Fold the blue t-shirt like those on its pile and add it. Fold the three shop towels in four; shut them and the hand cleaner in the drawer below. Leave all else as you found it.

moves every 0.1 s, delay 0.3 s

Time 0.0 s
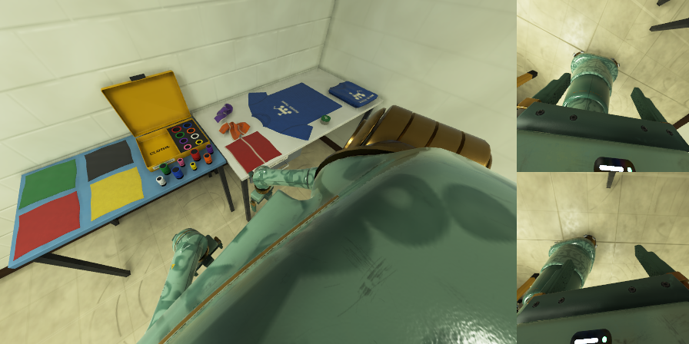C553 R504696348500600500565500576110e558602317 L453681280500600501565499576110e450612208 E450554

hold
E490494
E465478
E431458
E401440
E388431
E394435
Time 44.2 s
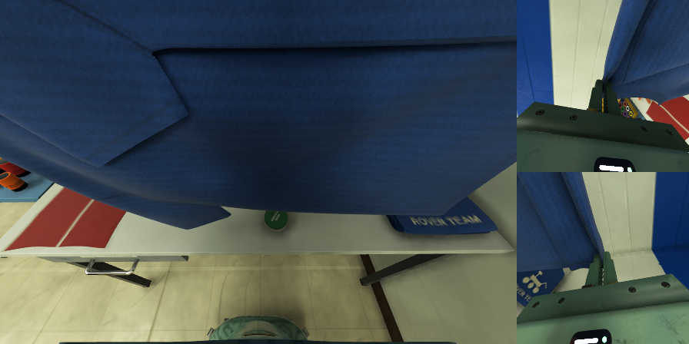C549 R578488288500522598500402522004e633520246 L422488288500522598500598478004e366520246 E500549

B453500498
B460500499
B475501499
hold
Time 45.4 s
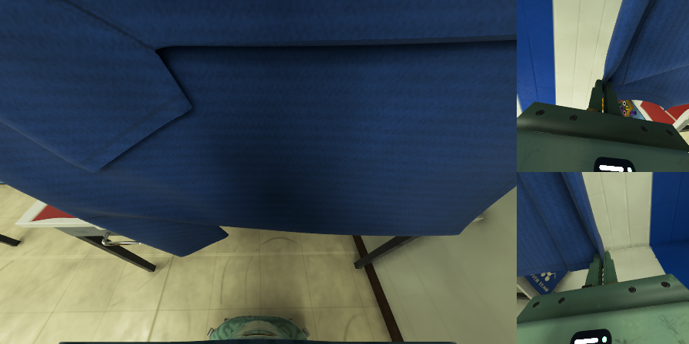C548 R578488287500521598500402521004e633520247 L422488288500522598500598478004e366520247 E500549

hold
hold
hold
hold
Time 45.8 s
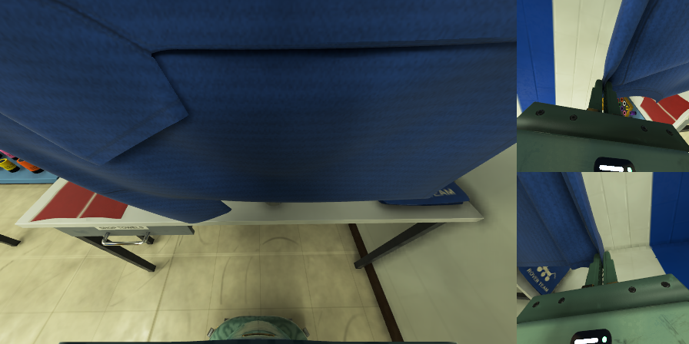C548 R578488287500521598500402521004e633520247 L422488288500522598500598478004e366520247 E500549

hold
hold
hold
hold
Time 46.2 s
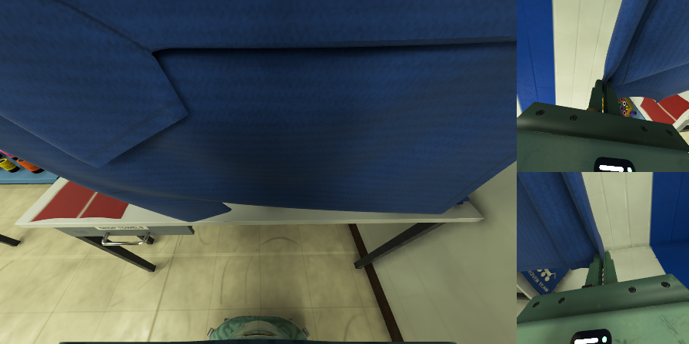C548 R578488288500521598500402521004e633520247 L422488288500522598500598478004e366520247 E500549

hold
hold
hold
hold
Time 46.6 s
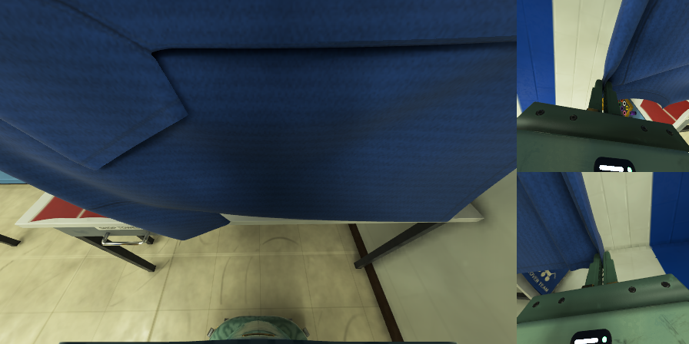C548 R578488288500521598500402521004e633520247 L422488288500522598500598478004e366520247 E500549

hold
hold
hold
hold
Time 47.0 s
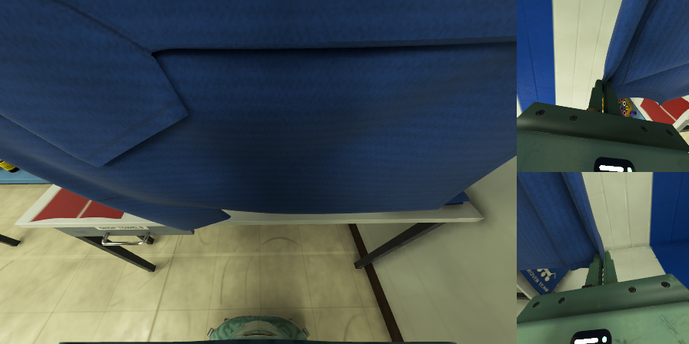C548 R578488288500521598500402521004e633520247 L422488288500522598500598478004e366520247 E500549

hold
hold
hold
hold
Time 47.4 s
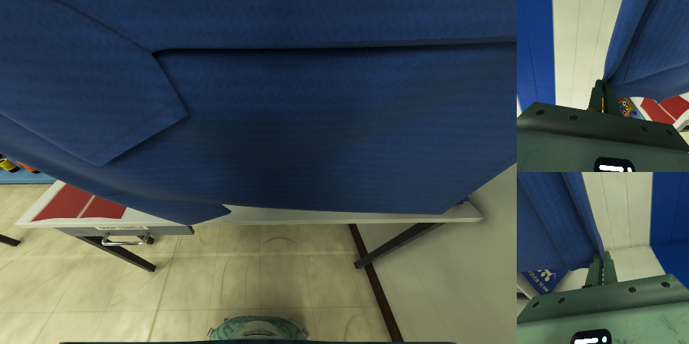C548 R578488288500521598500402521004e633520247 L422488288500522598500598478004e366520247 E500549

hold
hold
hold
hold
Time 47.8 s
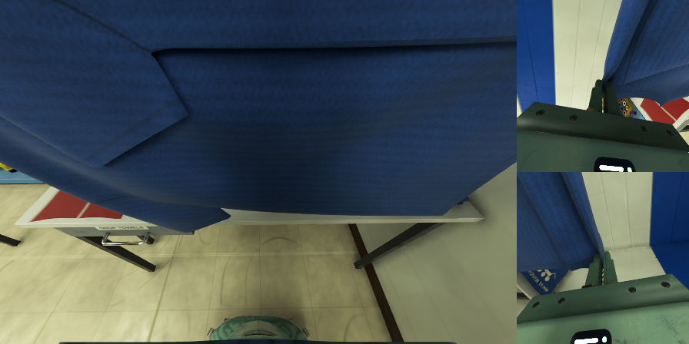C548 R578488288500521598500402521004e633520247 L422488288500522598500598478004e366520247 E500549

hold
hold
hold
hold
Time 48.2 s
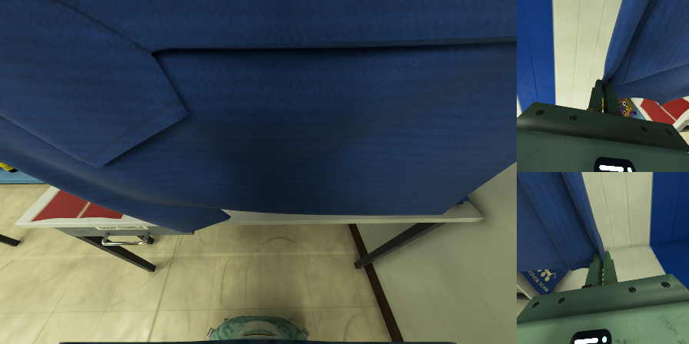C548 R578488288500521598500402521004e633520247 L422488288500522598500598478004e366520247 E500549

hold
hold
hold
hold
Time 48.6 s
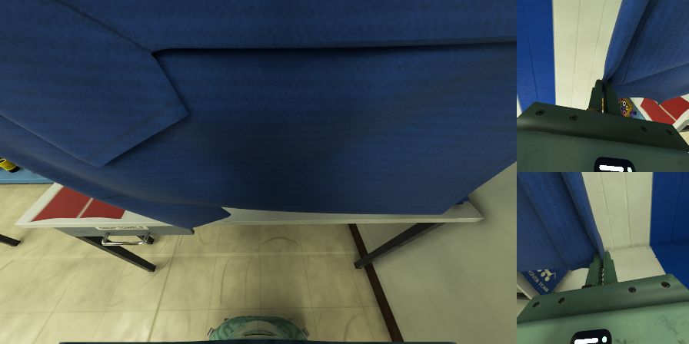C548 R578488288500521598500402521004e633520247 L422488288500522598500598478004e366520247 E500549

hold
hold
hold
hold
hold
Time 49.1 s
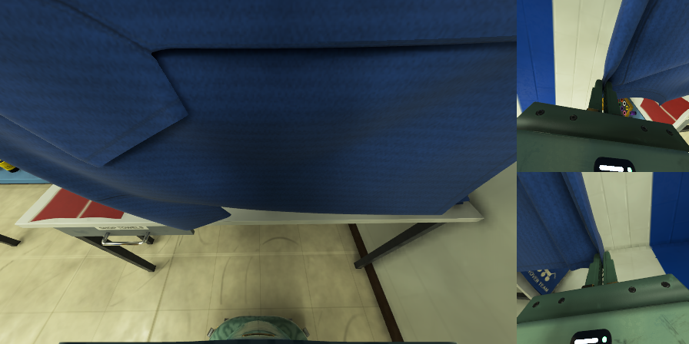C548 R578488288500521598500402521004e633520247 L422488288500522598500598478004e366520247 E500549

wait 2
R500502500499500500500 L500502500499500500500
R500505500497500500500 L500505500497500500500
R500509501494500500500 L500508500494500500500
R500511501493500500500 L499510499493500500500
R500511501492500500500 L500511499492500500500
R500512500492500500500 L500512499492499500500e498498493
